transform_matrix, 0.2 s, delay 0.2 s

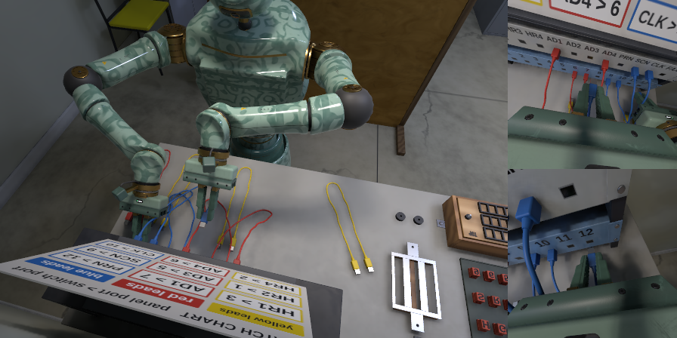R 687 -156 62, 76 0 -65, -1 -100 -2, 14. L 635 29 188, 71 0 -70, -1 -100 0, 14. Base. Camera 901 218 805, -55 -15 -82, -23 97 -2
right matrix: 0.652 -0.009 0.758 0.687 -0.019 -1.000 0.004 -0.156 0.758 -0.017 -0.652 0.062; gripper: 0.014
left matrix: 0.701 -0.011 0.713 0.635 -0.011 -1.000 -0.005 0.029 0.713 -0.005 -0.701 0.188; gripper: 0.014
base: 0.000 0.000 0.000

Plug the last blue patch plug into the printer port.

right matrix: 0.651 -0.010 0.759 0.694 -0.019 -1.000 0.004 -0.156 0.758 -0.017 -0.652 0.063; gripper: 0.000
left matrix: 0.701 -0.011 0.713 0.635 -0.011 -1.000 -0.005 0.029 0.713 -0.004 -0.701 0.188; gripper: 0.000
